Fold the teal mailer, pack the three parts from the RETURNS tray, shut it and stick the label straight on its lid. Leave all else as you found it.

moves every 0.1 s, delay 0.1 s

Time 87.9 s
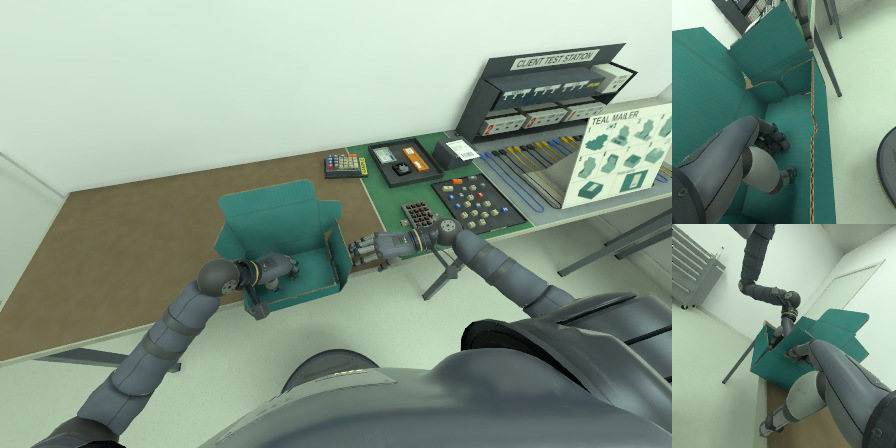C553 R521640317442581490420441486096t515488623i521605625m504607625r487607622l472604603e613606266 L465651310500600501431501427029t516472623i521430625m504427624r487425621l473422609e403619230 E485554

R499500500t500502501i500499500m500497500r500497500l500498501
R493495500500499500500t500510501i500490501m500489500r500489500l500491505 Lt500502500i500499500m500500501r500499500
R486489501500497500500t500512501i500487501m500488500r500489500l500490505 Lt500507501i500496501m500498501l500499500
R482488499500498498500t500513501i500487500m500488500r500489500l500490504 Lt500511501i500494501m500496501r500498500l500498500
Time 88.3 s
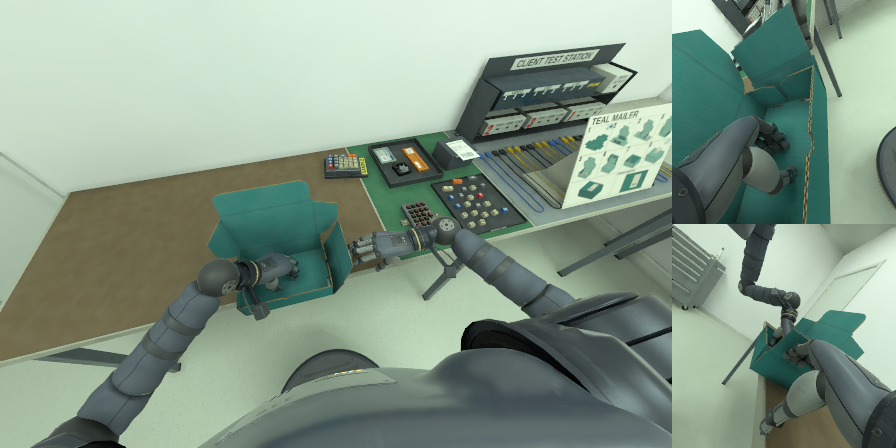C553 R519638317442581489420441485092t515492624i521599625m504599625r487600622l472598606e613606267 L465651310500600501431501427030t515473623i521429625m504427625r487424621l473422609e402619230 E485554

R482490495500499497500i500489500m500488500r500489500l500490503 Li500494500
R482493493501500495500i500488500m500488500r500489500l500489501 Lt499508500i500494500
R482496493502500494500t500502498i500488500m500488500r500489500l500487500
R482501493502500492500t500507499i500488500m500488500r500489500l500489500 Lt500504500i500499500
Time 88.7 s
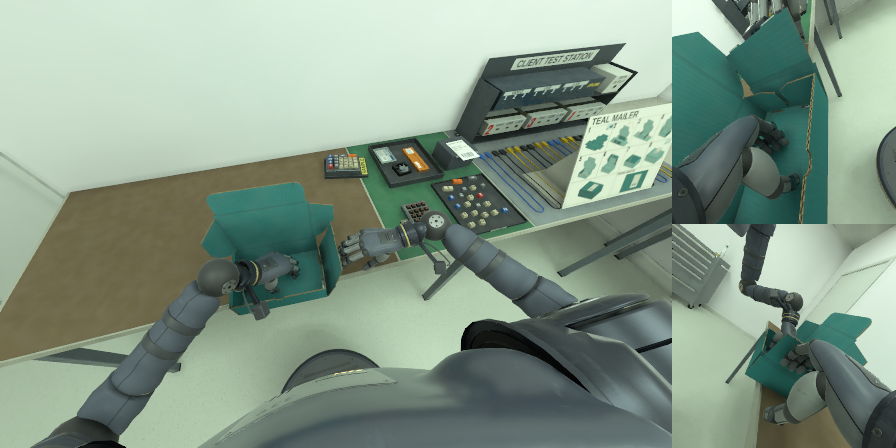C553 R512635315447584489417446483065t515504625i521583625m504584625r487586622l473583609e611606271 L465651310500600501431501427046t515483624i521422625m504423625r487423621l473421609e403619230 E485554

R482505493502500491500t500510500i500488500m500488500r500488500l500488500 Lt500501500i500501500
R484508493502500491500t499511500i500488500m500488500r500488500l500488500 Lt500499500
R486510494502500491500t500511500i500488500m500488500r500487500l500488500
R490511496501500492500t500511500i500488500m500488500r500487500l500490500 Lt500498500
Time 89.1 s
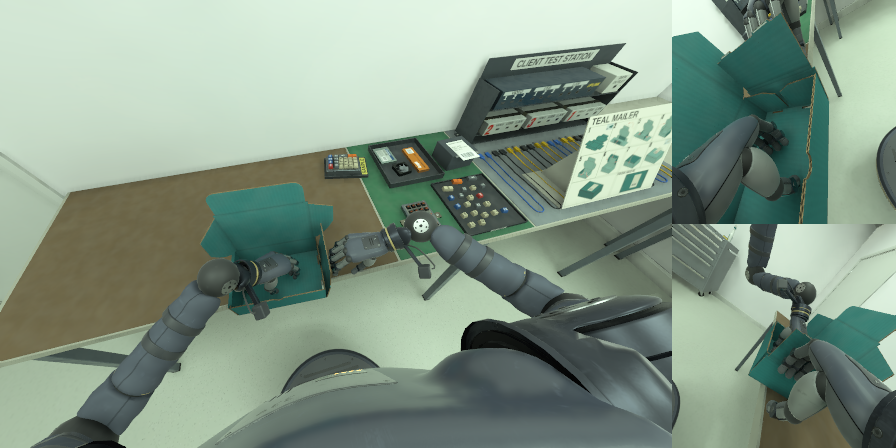C553 R505637312459591492411458482039t515514625i521568626m504568625r487571622l472568609e609607276 L465651310500600501431501427047t515485624i521423625m504423625r487423621l473420609e403619230 E485554

R493511498501500493500t500512500i500494500m500495500r500488499l500495500
R493509498504500494500t500512500i500494500m500495500r500493499l500497500
R490506496508500494500t500512500i500497500
R491505497507498494500t500503499i500496499r500499500
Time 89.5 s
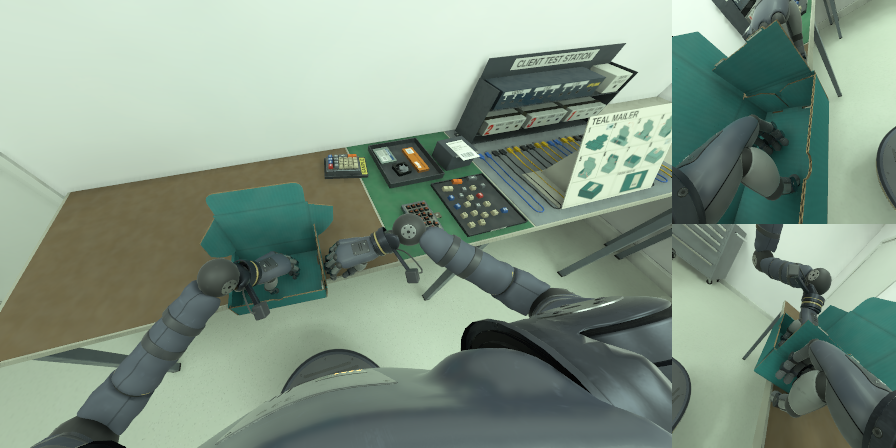C553 R502641312468595496408468480016t515528625i521559626m504559625r487559621l472561609e606608279 L465651310500600501431501427046t515484624i521423625m504423625r487423621l473420609e403619230 E485554

R495506499503496494500t501514495i500492497m500495498l500499500 Lt500499501
R498506502500496493500t502524490i499487495m500493497
R498506502499496493500t503527488i499487494m500493496
R498506501499495493500t502517492i499491496m500496498 Lt501499500
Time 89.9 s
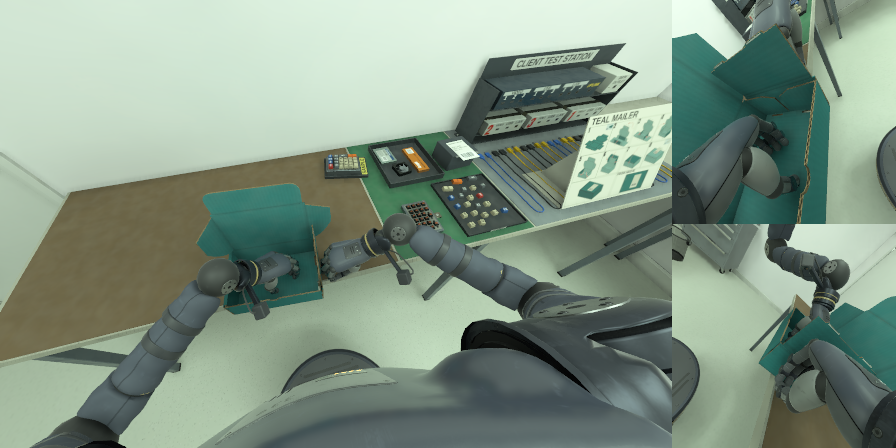C553 R501644311476597499406476475000t516541621i521551623m504553624r487558621l473560609e602609282 L465651310500600501431500427046t514484625i521423625m504423625r487423621l473420609e403619230 E485554

R500506502500496492500t502506498i500494498m500501501
R500505502500496492500t501497502i501499500m500503502
R500505502500496493500t500489505i501505502m500506503 Lt502498500
R501505502500497493500t499491504
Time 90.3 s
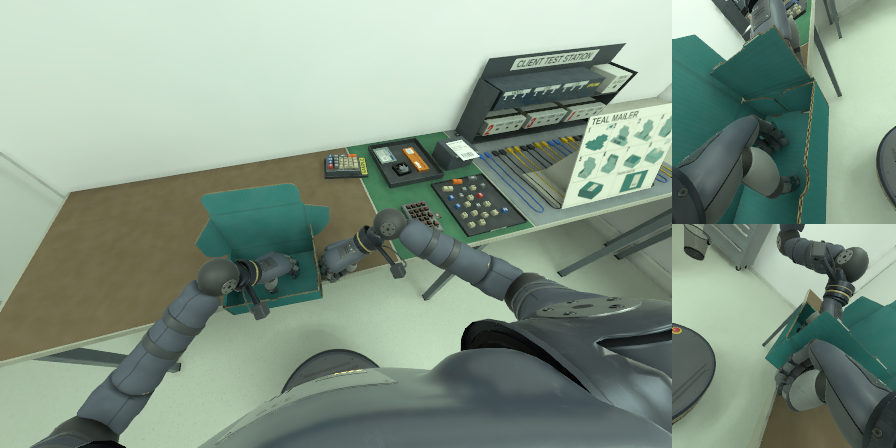C553 R501646312488599497406487468000t515543621i521553624m504553624r487557621l473560609e598610287 L465651310500600501431500427047t514484625i521423625m504423625r487423621l473420609e403619230 E485554

R502505502501499493500t500494502m500504501 Lt502498499
R502504501502500493500t500499500m500503500 Lt502498499
R502504501503500494500
R503503500502500496500i500499500m500502501
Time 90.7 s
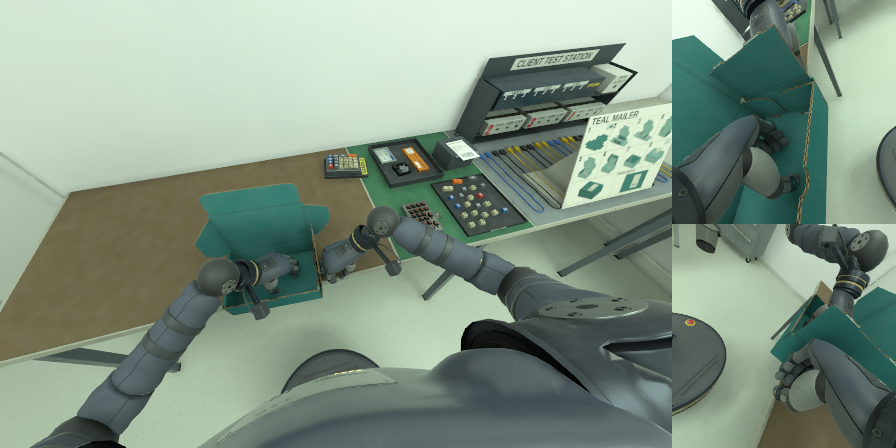C553 R502648313497600499406497467007t515536624i521558626m504557625r487558621l473560609e596610290 L465651310500600501431500427045t516482624i521423625m504423625r487423621l473420609e403619230 E485554

R504502501t500501501 Lt500501500
R505501502 Lt499501501
R505501502
R503499501500499500500 Lt499501500
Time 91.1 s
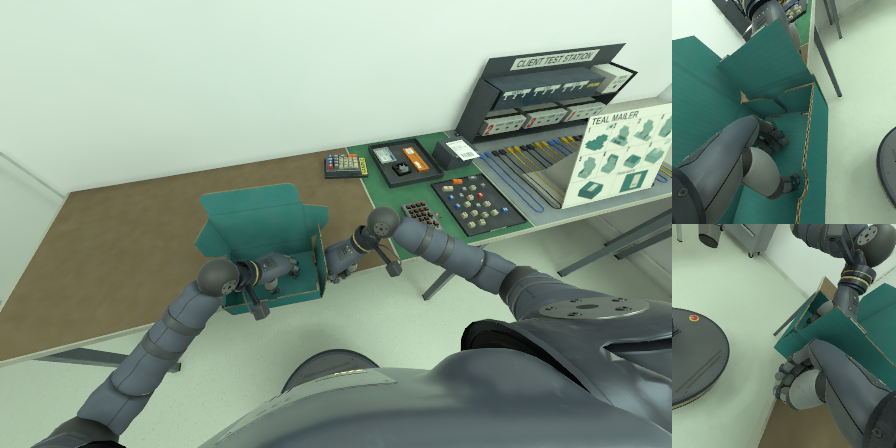C553 R504649313500600500406500467006t515536625i521557626m504558626r487558621l473560609e596609291 L465651310500600501431501427045t516483624i521423625m504423625r487423621l473420609e403619230 E485554

R502498500500497499500
R501497500500497499500 Lt499502500
R500497499500497500500
R500496499500497500500
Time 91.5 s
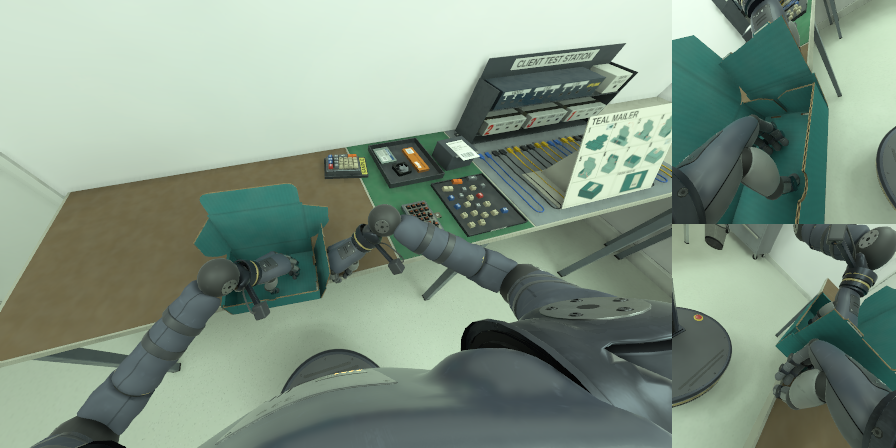C553 R505648314500600500407500464006t515537625i521557626m504558626r487558621l473560609e597608291 L465651310500600501431501427046t515484624i521423625m504423625r487423621l473420609e403619230 E485554

R501496499500497500500m500499499 L500500500
R500497499500497500500 L500490499499501500500
R500497499500497500500 L501478498
R501498500499498502500 L508469504500506500500t501499500
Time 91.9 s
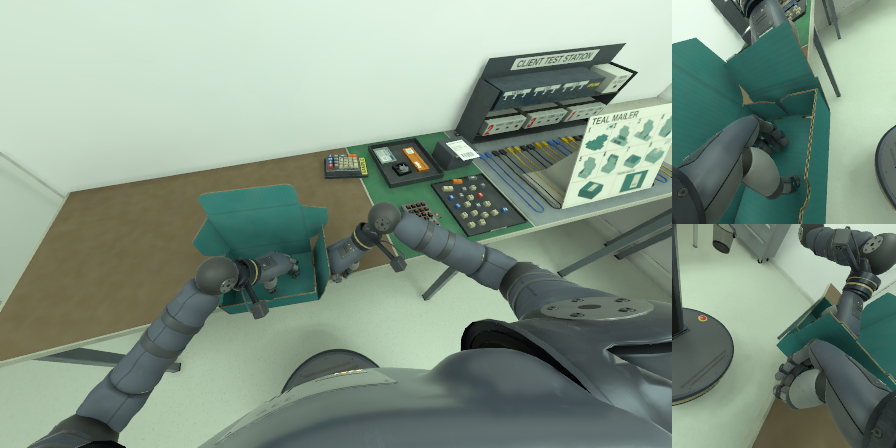C553 R505647313500600500409500460005t515537625i521557626m504557625r487558621l473560609e596608292 L465648310500600500431500428047t514485624i521423625m504423625r487423621l473420609e402619231 E485554

R501499500497499505500 L517467513499512501500
R502501501497500507500 L524468520498517502500
R502502501497500508500 L527472523498519503500
R502502501497500507500 L530476524499518503500
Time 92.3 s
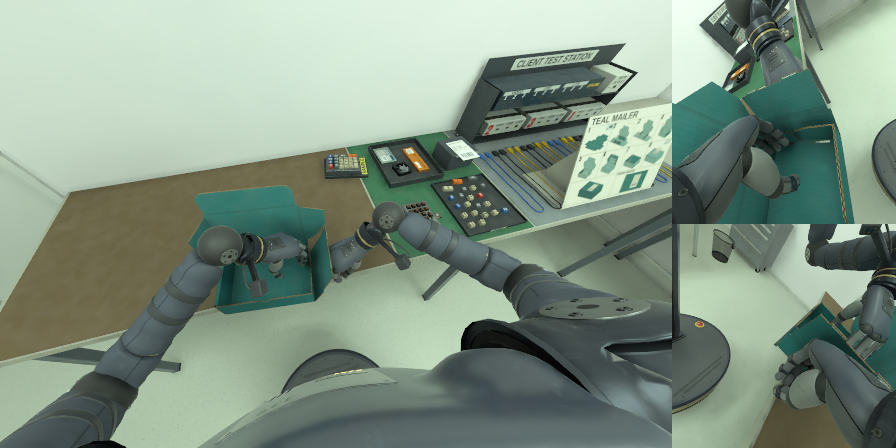C553 R505647313493600497409492458005t515537625i521557626m504557625r487558621l473560609e598608291 L472635315498600499419497442046t515484624i521423625m504423625r487423621l473420609e404617246 E485554

R501501500497500506500 L533480523499516502500
R500501500499500502500 L537490522499511501500
R499502500501500497500 L539501520499505500500
R498502499503500493500 L529504513
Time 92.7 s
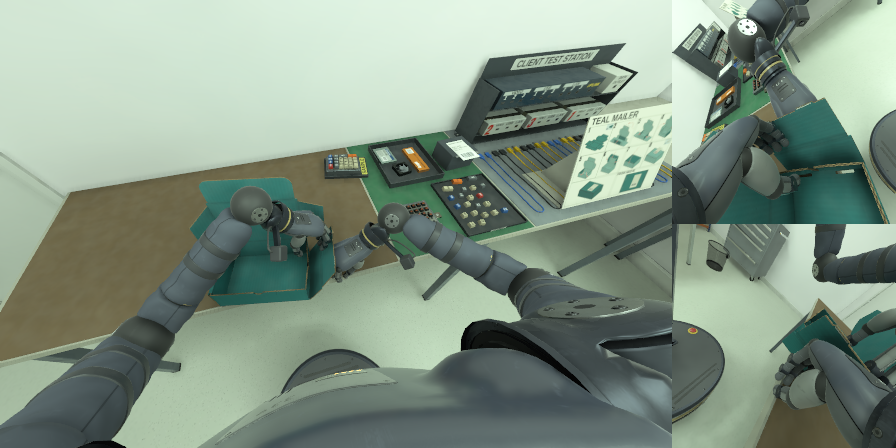C553 R506647313487599494410485459005t515537625i521557626m504557625r487558621l473560609e600608289 L486628325494600497409493459043t515484624i520428625m504424625r487423621l473420609e414611266 E485554

R496500499504500492500 L514503504i501490501
R496499500503499494500 Li502487502
Li502490501
R499500501500500498500 L500502498500500500500i502492501
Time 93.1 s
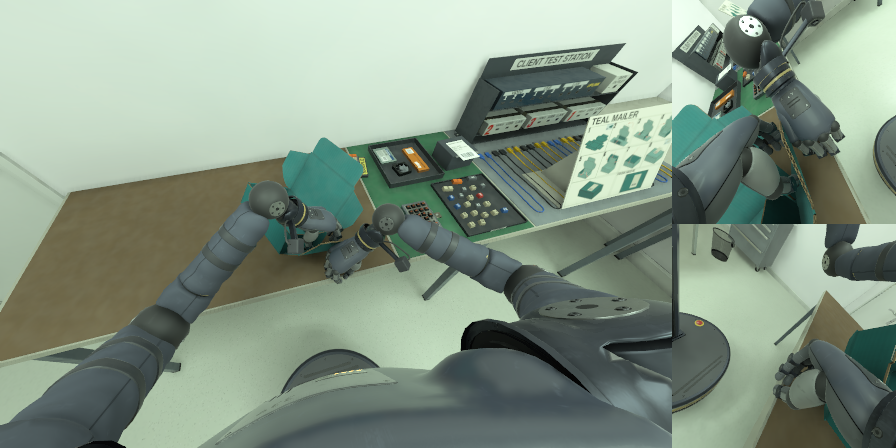C553 R505648313494600498409494458005t515537625i521557626m504557625r487558621l473560609e598608291 L492629328494600498409494460045t514484624i520425625m504423625r487423621l473420609e420611271 E485554

hold
hold
R501499498t500498499i500502499m500501500r500501500l500502500 L499502497501500498500
R503499495t500490499i500510499m500510500r500510500l499510500 L497503495502500496500
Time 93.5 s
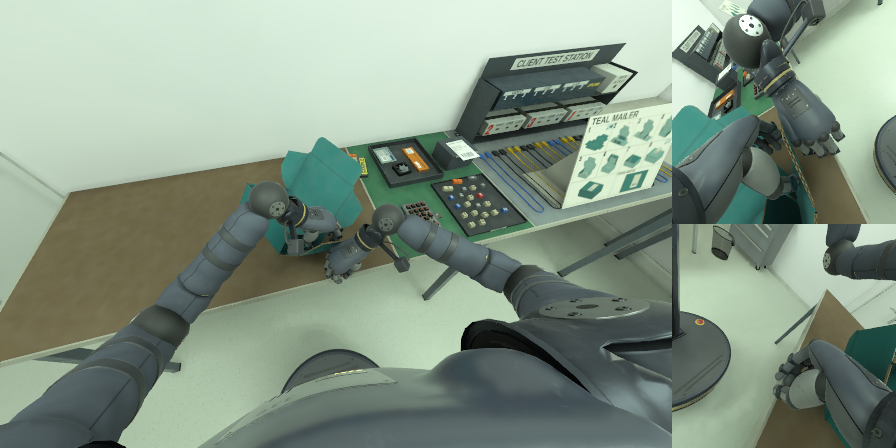C553 R505648313495600498409494459005t515537625i521557626m504557625r487558621l473560609e598608291 L492629328494600498409494460046t515484624i521422626m504423625r487423621l473420609e420611271 E485554

R506498492t500482500i500518500m500514500r500516500l498517500 L495503493504500495500
R509498489t500475500i500523500m500519500r500520500l499520501 L492504492506500493500i501499500
R512498487t500473500i500527500m500521501r500522501l500524499 L490504492507500491500t500499500i500498500
R515497485t500472500i500527500m500525502r500527500l500521496 L489505491508500490500t501494499i499502499m500502499
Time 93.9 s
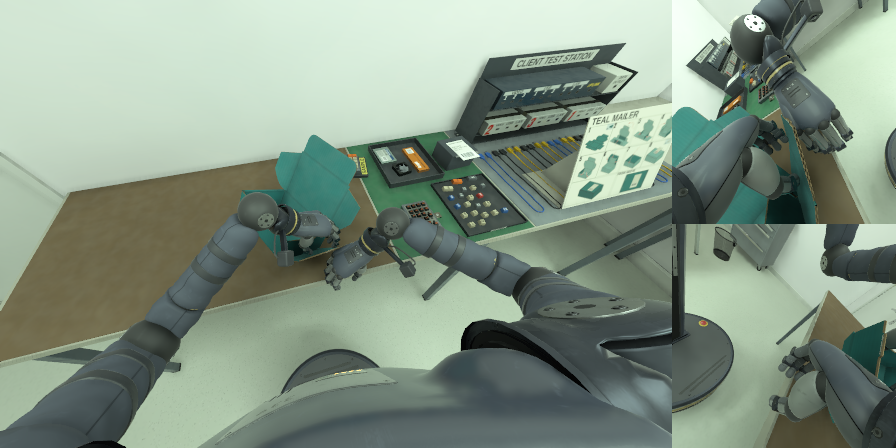C553 R508648309495600498409495459044t515516625i521577626m504574625r487576622l471580610e601607289 L490630326503600505408505460048t515483624i522418626m504423625r487423621l473420609e417614265 E485554

R519496485t500476499i500524499m500528500r500525500l501517494 L488505490510500488500t501489498i499506499m500503499
R523495487m500521499r500518499l501512494 L488507490510500487500t501487498i499508499m500504499
R527491490l500508496 L488508490510500487500t499505501i500503500m500498501e487510457
R530487495r500504500l500504498 L488508490510500488500m500497501
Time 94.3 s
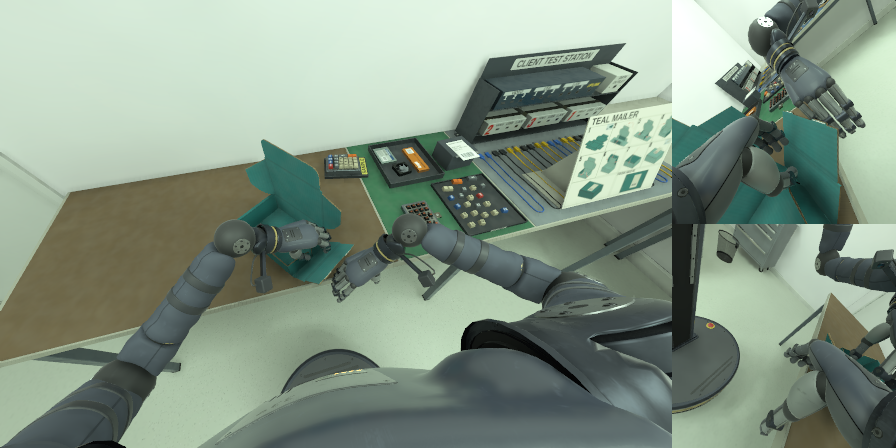C553 R517646303495600498409495459096t515489623i521605624m504605626r487605622l472601604e610602284 L486632322520596519411526462033t516472623i521424625m504426624r487423621l473420609e409618250 E485554

R533483501l500501500 L489508491510500488500
R533479506l500501500 L491508493509500489500
R529477510 L492508494508500491500
R522478511 L493507495506500493500
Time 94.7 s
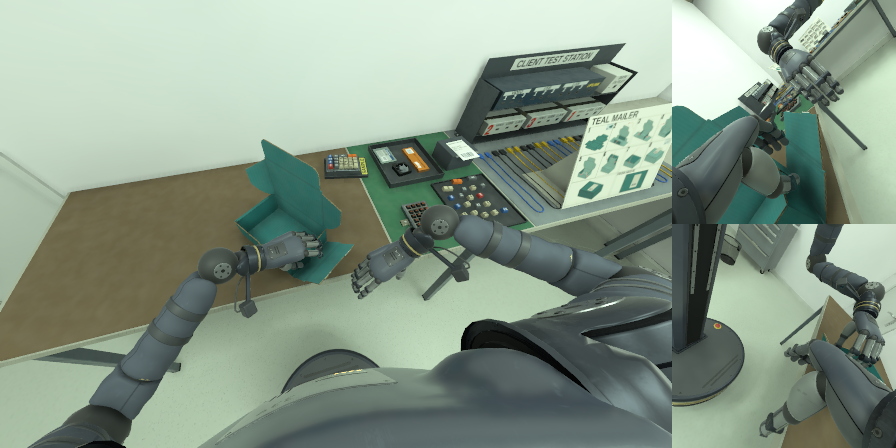C553 R531638305495600498409495459096t515488623i521606624m504606625r487607622l472604603e621588281 L482635319536588532417546468045t514483625i521423625m504423625r487423621l473420609e405620234 E485554

R512486507 L496505497503499495500
R504495503 L499502500501499498500
hold
hold
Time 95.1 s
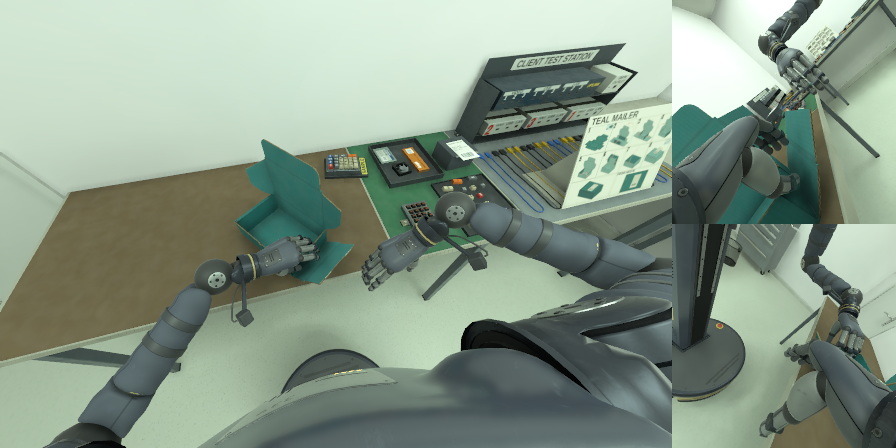C553 R535633307495600498409495459096t515488623i521606624m504607625r487607622l472603603e625581281 L481636318541584536420552469045t514483625i521423625m504423625r487423621l473420609e404620228 E485554

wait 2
R500500499
R501499498
hold
R500500499
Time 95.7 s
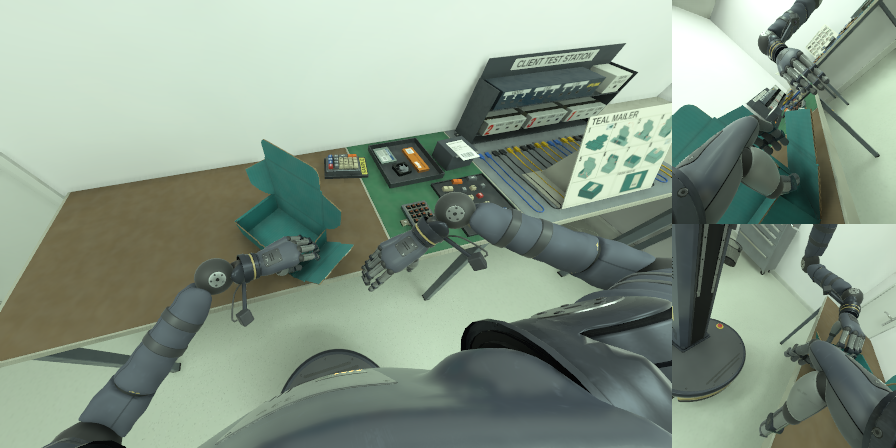C553 R535633307496600498409495459096t515488623i521606624m504607625r487607622l472603603e625580281 L481636318540584536420552469045t514483625i521423625m504423625r487423621l473420609e404620228 E485554

hold
hold
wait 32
Rt500506501i500495501m500497500r500497500l500497501 L500479500t501503500i500498500m500498500r500498500l500498500
Rt500509501i500492501m500489500r500489500l500496502 L498461501500501501500t501511500i500490500m500490500r500489500l500490500
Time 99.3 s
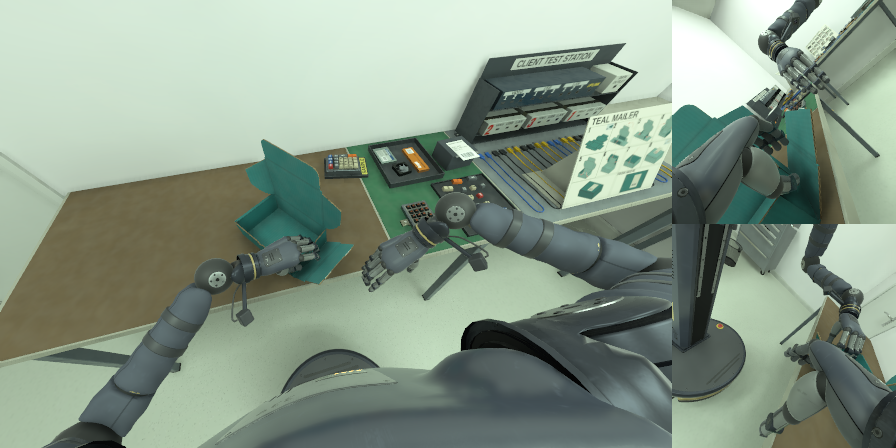C553 R535633307496600498409495459096t515488623i521605624m504606625r487607622l472603603e625580280 L481636318540584536420551469045t514483625i521423625m504423625r487423621l473420609e404620228 E485554

Rt500509501i500492501m500488500r500488499l500495503 L489465511498506506500t500512500i500489500m500489500r500488500l500491500
Rt500506500i500495500m500495500l499497502 L480481522495512510500r500491500
Rt500502500i500499500r500497500 L474493530494515513500l500498499
Rt500509501i500496501m500498500 L472499531493516514500
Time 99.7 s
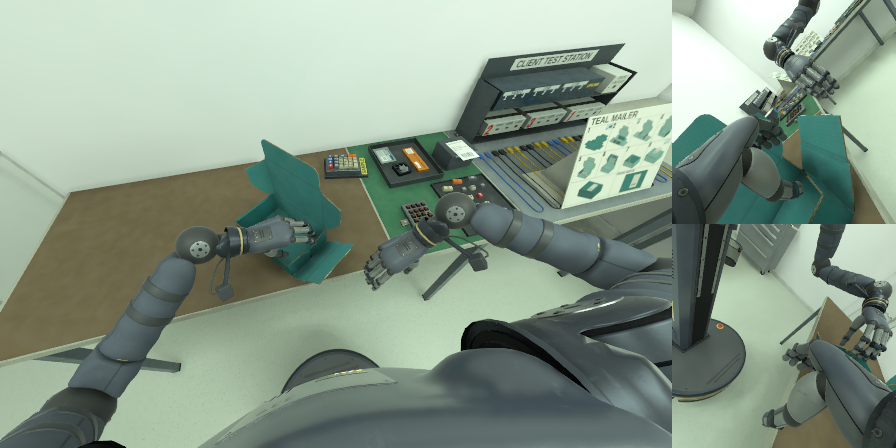C553 R535633307496600498409495459082t515499624i521596625m504596625r487595621l472596607e625580281 L475624324535589528412542477068t515494625i521412625m504412625r487411621l473411609e399615240 E485554

Rt500501500i500498500 L472501531493516515500
Rt500507500i500497500m500498500 L472501531494516515500
Rt500497499i500500499m500499500 L472502530494517515500l499496499
Rt500497500 L473504530493516514500
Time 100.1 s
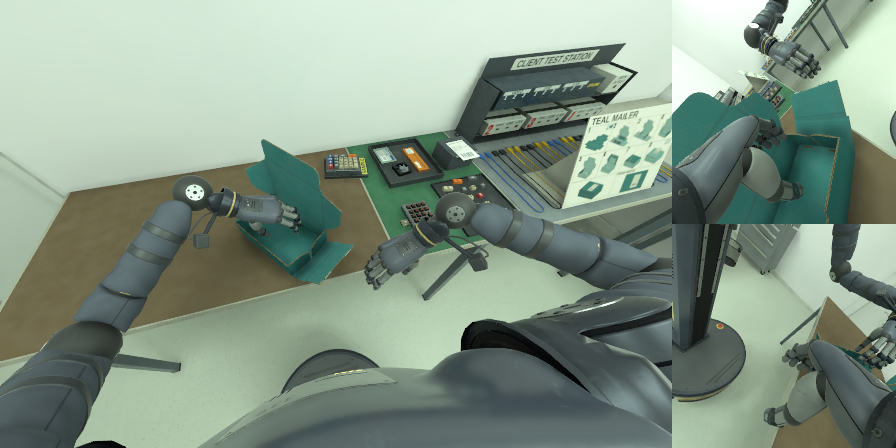C553 R535633307496600498409495459075t515504625i521593626m504594625r487595622l472594608e625580281 L462625337520597512402520496069t515495625i521412625m504412625r487411621l473413610e398604262 E485554

Ri500501500 L474509530493515514500
L476517527494514513500
L484531517497510509500
R502499500500500501500 L492542507499504505500
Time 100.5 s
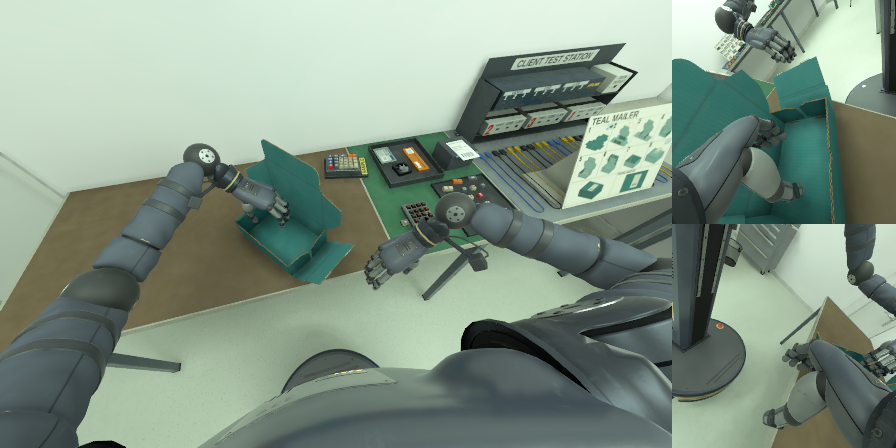C553 R535633306496600498409495459079t515500624i521594625m504594625r487595622l472594608e625580280 L452629347504600501401504515069t515495625i521412625m504412625r487411621l472409609e405592280 E485554

R509496504499501504500 L497544501
R518494508498502506500 L499537500
R523493511497503508500 L500531500
R524492512497503508500 L501525500
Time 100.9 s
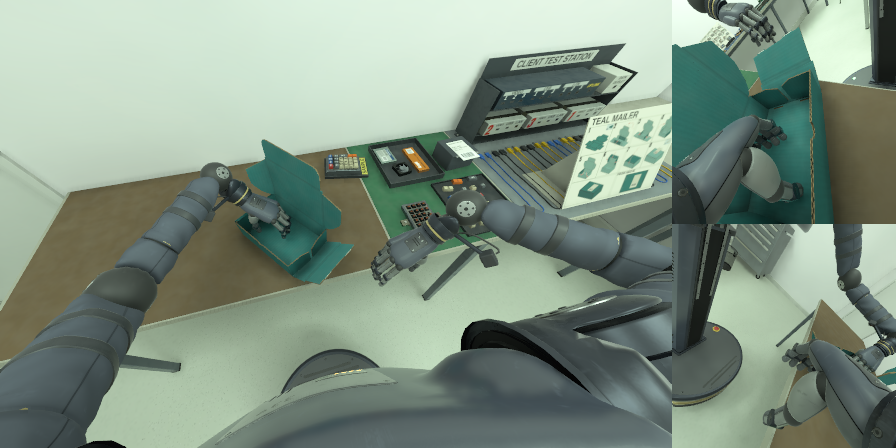C553 R540631309489599496409489461079t515500625i521594626m504594625r487595622l472594608e628575279 L450647349500600500402500519069t515495625i521412625m504412625r487411621l472409609e410594281 E485554

R524492513498503508500 L500515498500497500500
R522493513498503509500 L500506495500493500500
R519494515497503509500 L500506491500488500500
R515495519497503510500 L501506489499484500500t503498500m500498501
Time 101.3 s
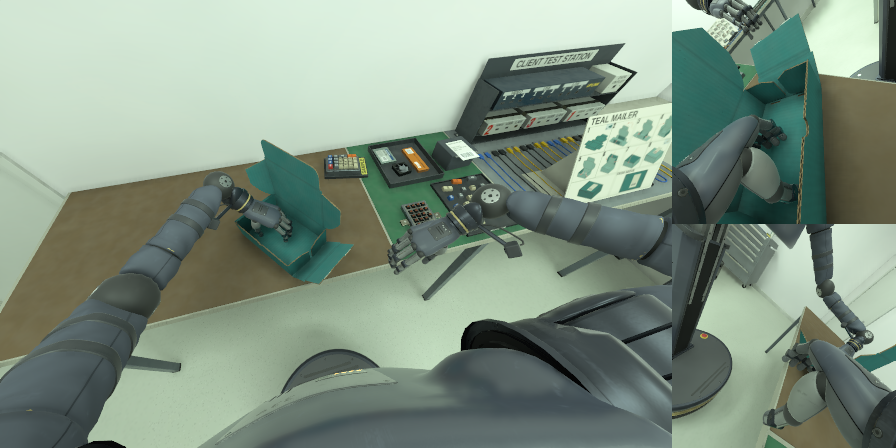C553 R549628314476597493410475465079t515500625i521594626m504594625r487595622l472594608e632561277 L450651348500600501401500512069t513497624i521412625m504413625r487411621l472409609e410597280 E485554

R509498522497504510500 L502506486499482500500
R502502523497504510500 L503506485499482501500t505497500
R495504523497503509500 L503506485499482500500i500498500m501497501
R491505523497503508500 L504506485498481500500
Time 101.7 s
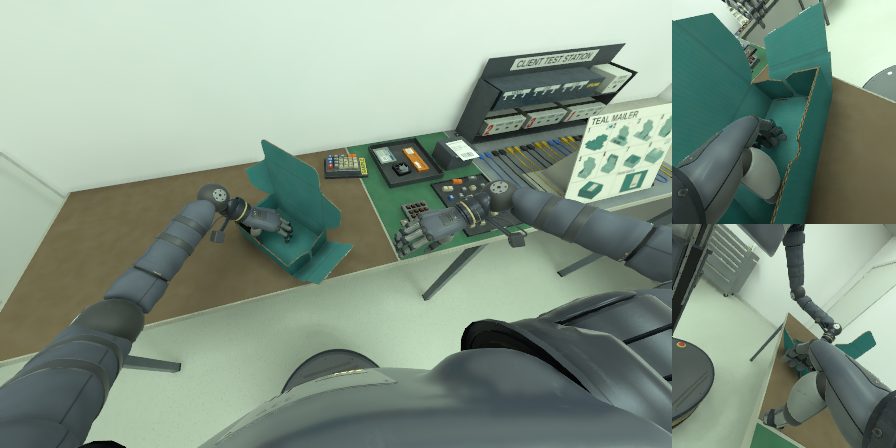C553 R552627324461592491413460472079t515500625i521594626m504594625r487595622l472594608e631567276 L451651344500600501401500487068t515495624i521412625m503413625r487411621l472409609e404602270 E485554

R488506523497503507500 L504506485498481500500m501497501
R487507521498502507500 L504506486499481500500m501496501
R487506521498502507500 L505506486499480500500t506499500m500495501
R487506522498503507500 L505506486499480500500t507499501i500501500e492507478
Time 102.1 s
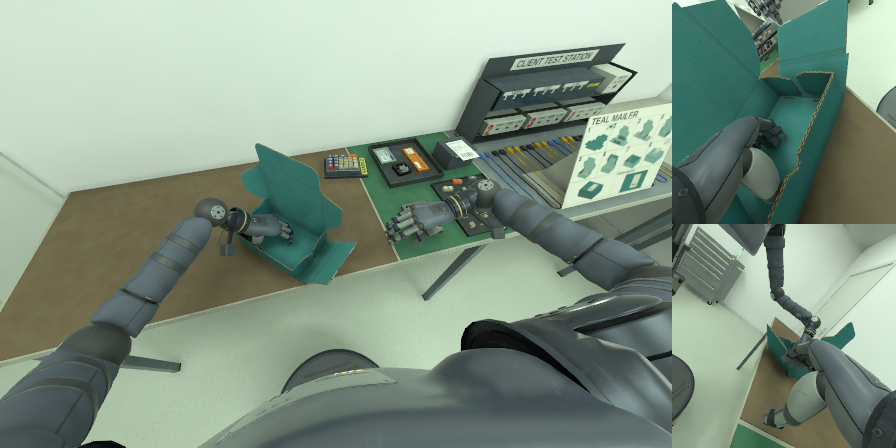C553 R547630332451586488417450476079t515500625i521594626m504594625r487595622l472594608e625583279 L453651339500600501408500462068t512494624i521411625m505413625r487411621l472409609e400606261 E485554

R487507522498503507500 L506506486499481500500t508500501m499494501
R488507521498503507500 L505506487499482500500m498494501
R488506522498503508500 L505506489499484500500t509501500
R487507521498503508500 L505506490500486500500
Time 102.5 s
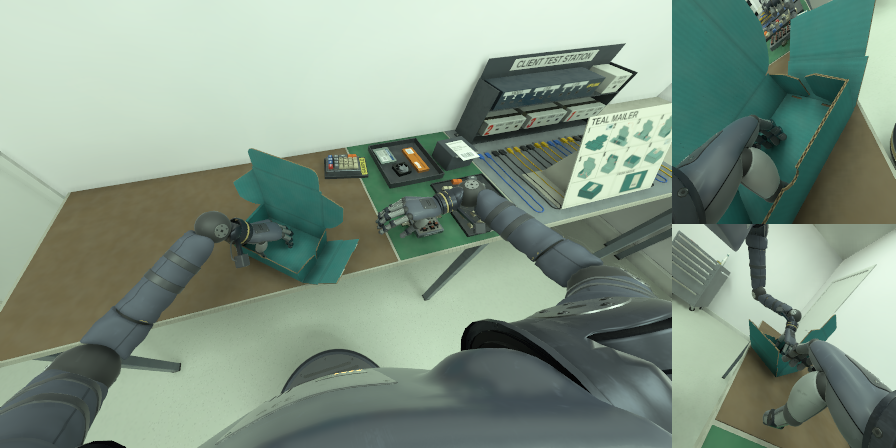C553 R541632342442580488422440482079t515500625i521594626m504594625r487595622l472594608e616594284 L455651335500600501420500440068t512494624i521411625m505411625r487411621l472409609e398609253 E485554

R488511520498502507500 L504506492500489499500t510501500
R490514517498502505500e481512513 L502506494499493499500m499496501
R494519511499502503500e486509509 L501506496
R497522505 L501506496499498500500t509500500m499498501
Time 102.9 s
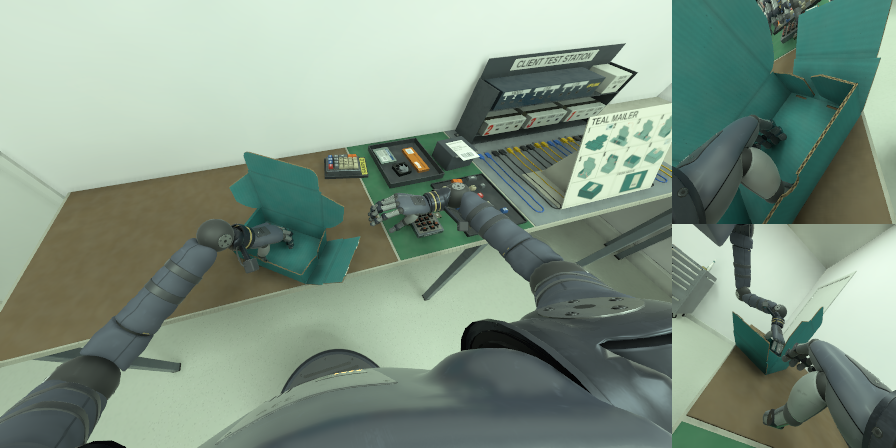C553 R536637349434574487428433486079t515500625i521594626m504594625r487595622l472594608e607601289 L457651333500600501428501431070t515495624i521411625m504409625r487411621l472409609e398611250 E485554

R499515502
R500505501500500500500 Lm499499501
R500500500 Lm499500501
Lt506501500
R500500498 L500506498
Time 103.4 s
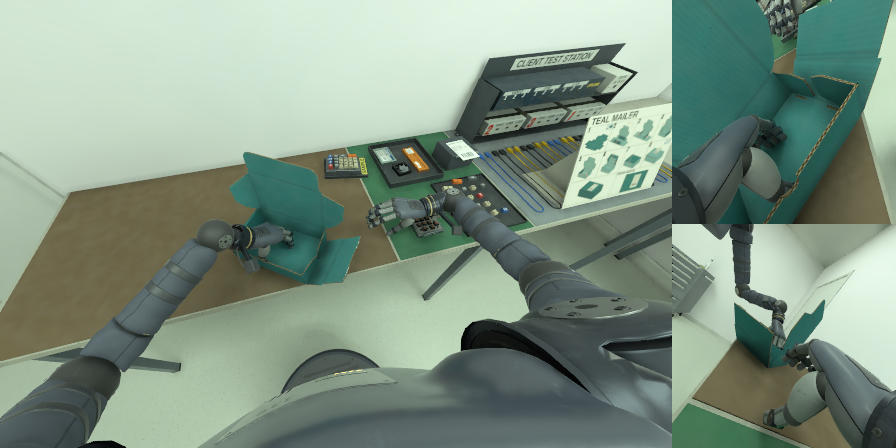C553 R535642350433573487428432487079t515500625i521594626m504594625r487595622l472594608e604603291 L457651333500600501428501430069t517494624i521411625m504409625r487411621l472409609e398611249 E485554

R501500491500503500500 L499506501499501500500t505501500m499501501
R502500482500507500500 L497506506499503500500t504501501
R502501477500508500500 L495506513499506500500m499500501
R502501477500508500500 L492506519499508501500t498499501
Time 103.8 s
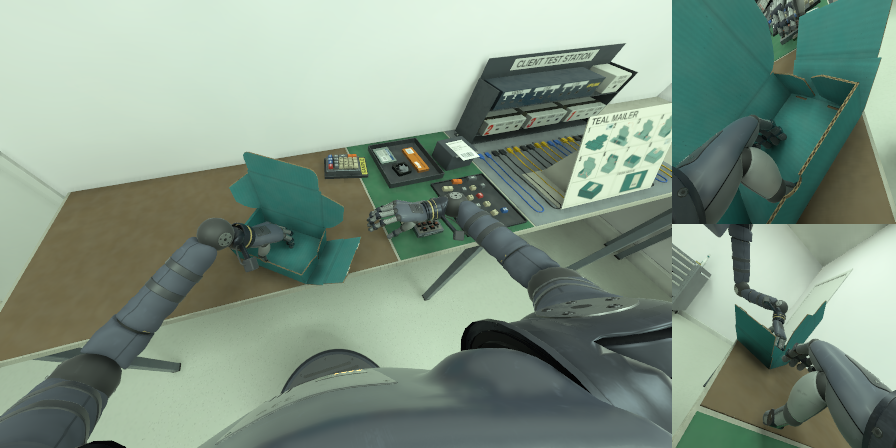C553 R536642346433573491427432490079t515500625i521594626m504594625r487595622l472594608e608603286 L457651334501600501426501432070t521497624i521411625m504411625r487411621l472409609e398611251 E485554

R501501478500508500500 L490506524499510501500
R500500478500508500500e519490471 L490506525499510500500t493496500i500503500m499500500
R499500477500508500500e517490472 L492506522499509500500t494488500i500506500m500502500
R496500477500508501500e514492472 L494505517500508500500t495481499i500510500m500504499
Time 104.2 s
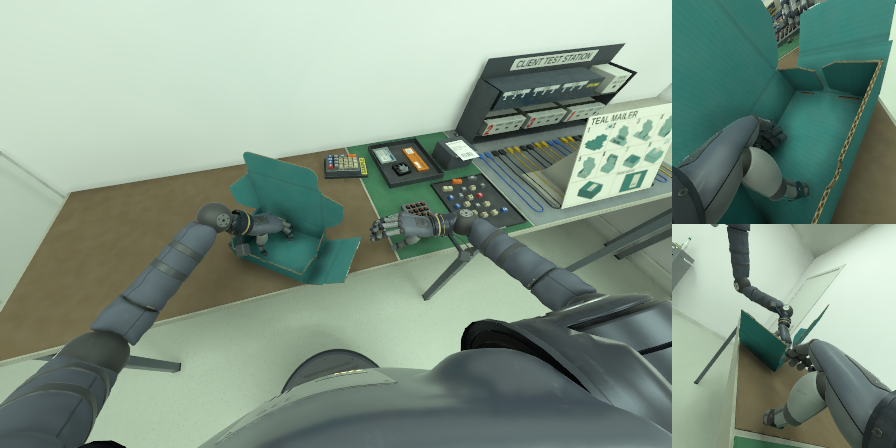C553 R537642337432574499426432498079t515500625i521594626m504594625r487595622l472594608e616600273 L454651343500600500418501443070t522498625i521412625m504413625r487411621l472409609e400607260 E485554

R492501479499509501500 L495499511500510500500t496482499i500507500m500503500
R489501481499509500500 L497493506500513500500t496488499i500501500m500501500
R486501482500508500500 L499491504500515500500t497500500i500496501m500498501
R485500481501508500500 L499494502500516500500t498514500i500491500m500495500
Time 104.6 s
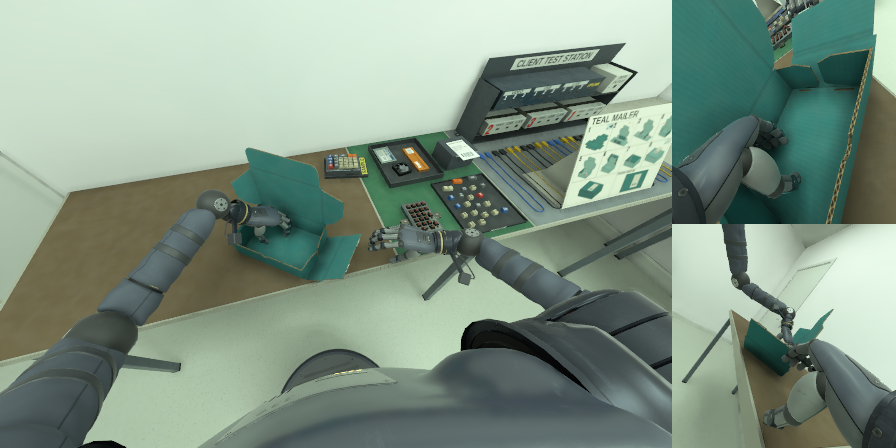C553 R534642327432573507427432508079t515500625i521594626m504594625r487595622l472594608e621597261 L452650347500600500410500456048t517481624i521421625m504416625r487411621l473409609e402604266 E485554

R484500482500508500500 L499501502500517500500m500496500
R483500483500508500500 L499506502500515500500
R483500484500508500500e499501483 L499513502500509500500
R484500485500508501500e499501484 L500517501
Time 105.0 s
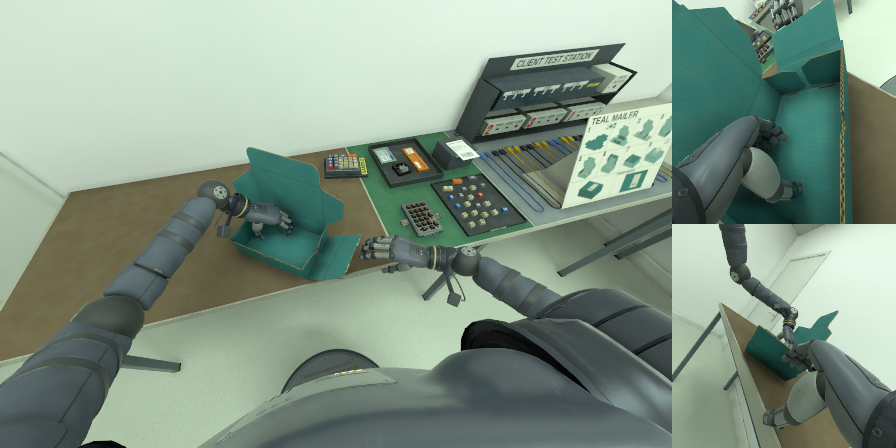C553 R528642321434573514428432516079t515500625i521594626m504594625r487595622l472594608e621598252 L451649348500600500403500476066t515493624i521412625m504412625r487411621l472409609e405601272 E485554

R490500490e498501490 L499513499
R496501497e499501496
Re500501499 L498514499499500500500
Lm500498501
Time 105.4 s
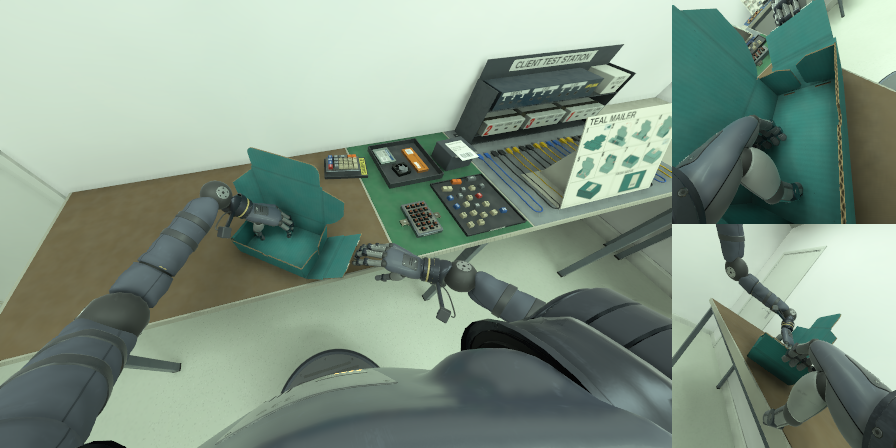C553 R523642316435573520430432521079t515500625i521594626m504594625r487595622l472594608e621598249 L452651350500600501402500481068t515495624i521412625m504413625r487411621l473409609e406601274 E485554

Lt500500501i500499501
Lm500497501
L498514499i500498500
R499501503 Li500498500m500497501
R499501504 Ll499499500
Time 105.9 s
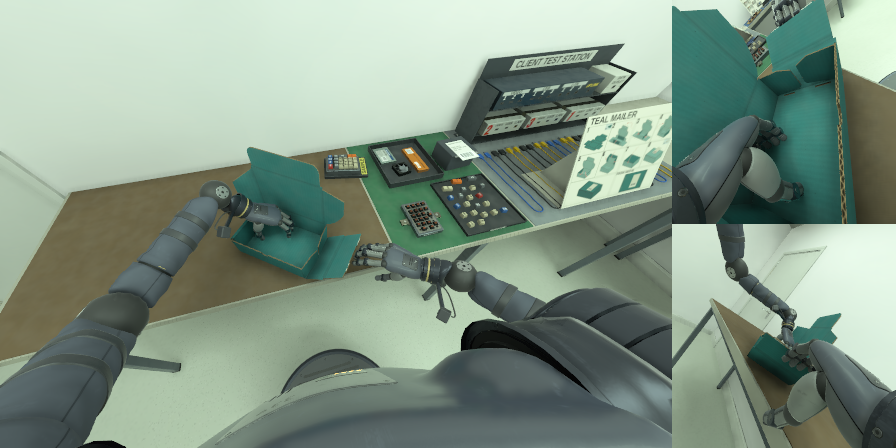C553 R523642316435573520430431521079t515500625i521594626m504594625r487595622l472594608e621598249 L452651350500600501402501482068t515495625i521412626m504412625r487411621l473410609e406601273 E485554

R499501504
Lt499500500l498498500
Li500497500m499497501
Lm499496501
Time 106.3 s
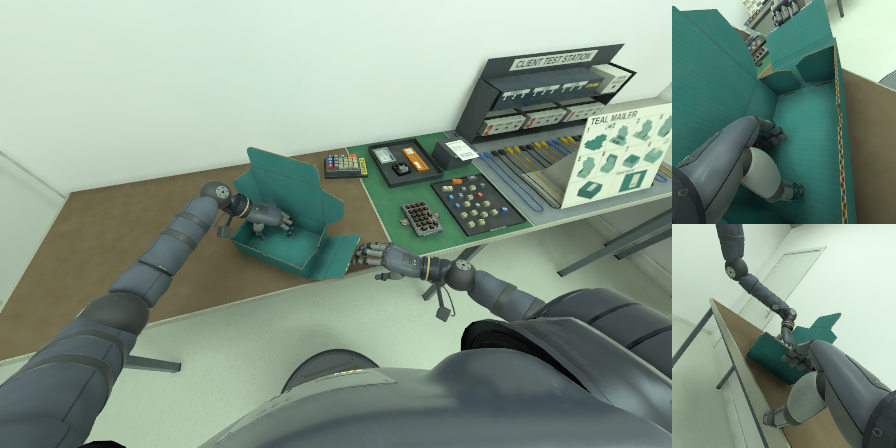C553 R523642317435573520430431521079t515500625i521594626m504594625r487595622l472594608e620599249 L452651350500600501402500482068t515495625i521412626m504412625r487411621l473410609e406601274 E485554

R500501501 L498511499l499500500
R501501498500498499500 L499501498
R502501494500496500500 L501492493
R502500491500495500500 L505491484499501500500i500501500l500499500
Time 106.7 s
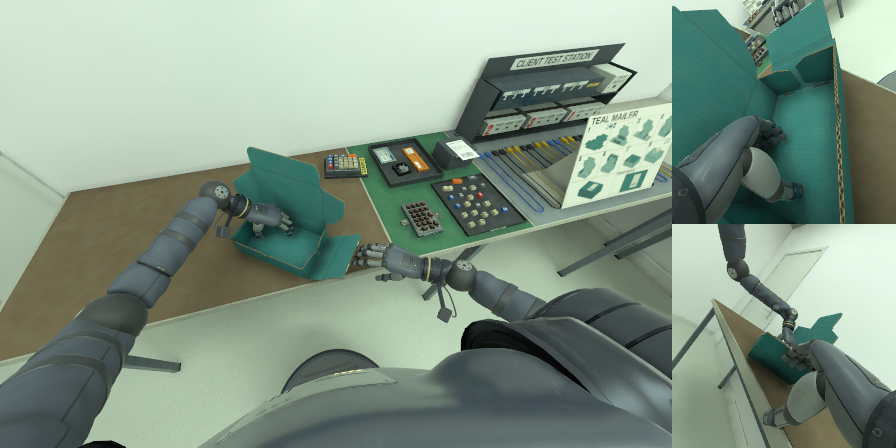C553 R523642315435573519430432520079t515500625i521594626m504594625r487595622l472594608e621598248 L452650348500600500402500482070t515495625i521410626m503410626r487411621l472409609e405601272 E485554

R503499489500495500500 L507495477500502500500m501501500
R503499489500495500500 L507504478500502500500m501503499
R503501490500495500500 L505510485
R503502491500495500500 L503516493l500501500
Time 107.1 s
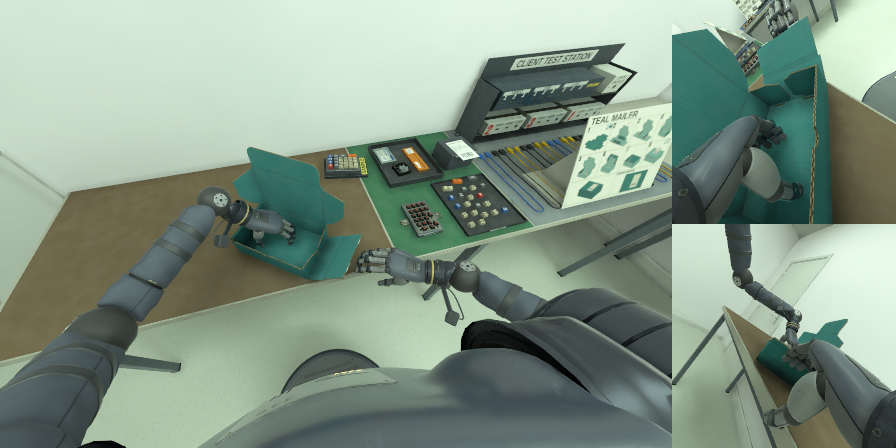C553 R524642311433573515429432515079t515500625i521594626m504594625r487595622l472594608e622596248 L454649341500600501401500484070t514495625i521411626m504410626r487411621l472408608e402603267 E485554

R500501493500496500500 L500516498
R490500500 L499515499t500499500
R479498508499500499500
R472495514499501498500e497505526 Lt501498500l500501501
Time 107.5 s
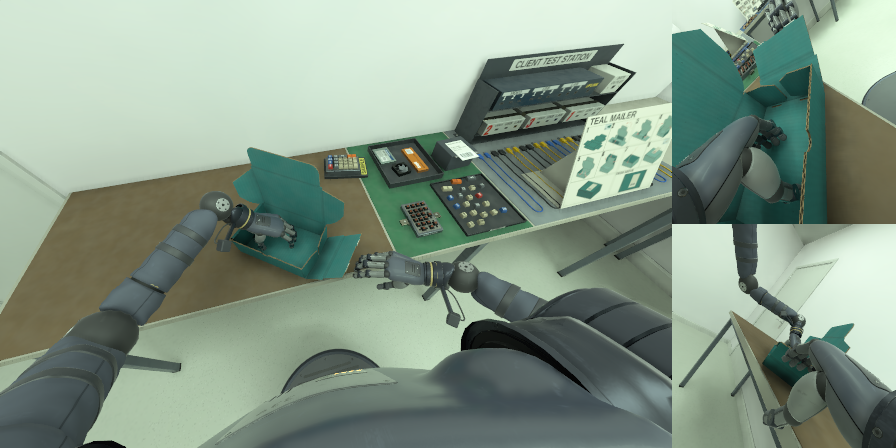C553 R522642310433573511428432511079t515500625i521594626m504594625r487595622l472594608e622597249 L455651340500600501401501484070t514497624i521412625m504412625r487411621l472409608e402604267 E485554

R470492515499501498500 Lt501497500i500499500m500498501
R469487515499501498500 Ll500501500
R467483515499502498500 Ll500499500
R467482515500502497500 Lt501496501
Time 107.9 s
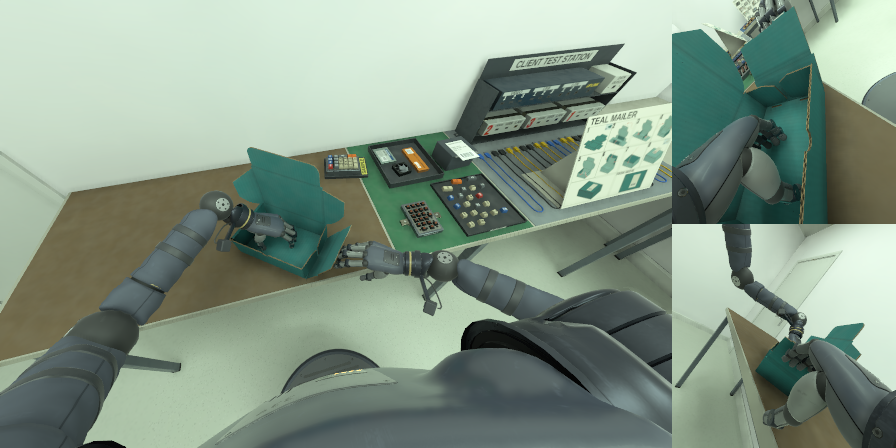C553 R509637315435575511426434513079t515500625i521594626m504594625r487595622l472594608e620599261 L455651340501600501401501484070t515497624i521412625m504412625r487411621l473411609e402604267 E485554

R468484515500502497500 Li500499500l500499500
R471487514499502498500 Lt501495501m499497501
R477490511m500501500e493483543
R488495507e496487526 Li500498500
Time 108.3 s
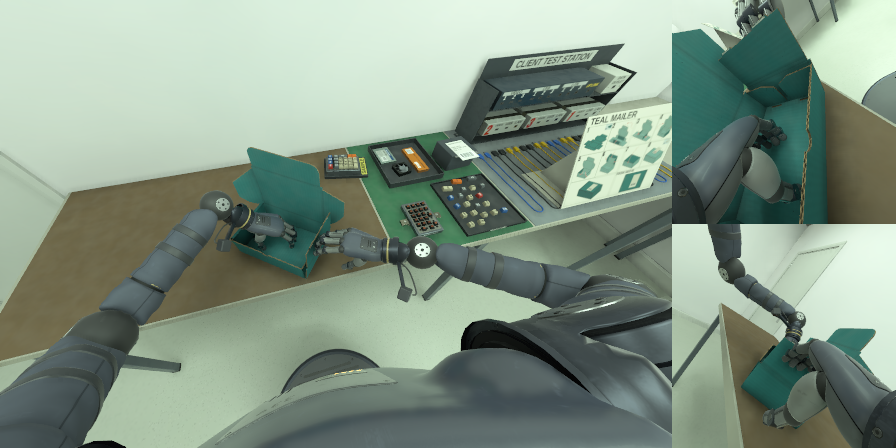C553 R497631320438578513424437516079t515500625i521594626m504594625r487594622l472594608e617595281 L455651340500600501401501484070t515497624i521412625m504412625r487411621l472409609e402604267 E485554

R496499504e499495509 Lt501495500
Rr500501499e500500501 Lm499497501
Re500501500 Lt501494500
Rr500502499e500501499
